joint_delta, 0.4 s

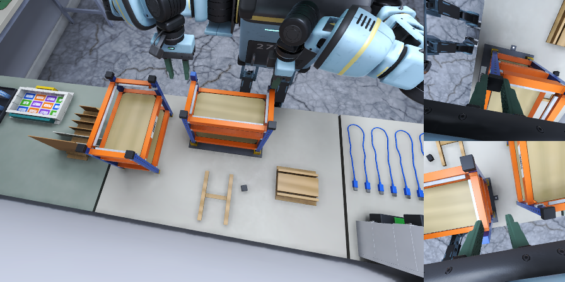R joints 128 77 -68 135 -72 107 -124, 339 -331 330, 21 0 -98, 7 -100 2, 39. L joints 131 9 -81 119 -69 92 -157, 283 -22 289, 0 -1 -100, 100 3 0, 23. Torso joints 434. Base. Camera 717 -124 834, -33 -11 -94, -19 98 -5

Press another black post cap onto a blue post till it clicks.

R502499501499502502500500 L497499497501500501501477 T499 B500500500
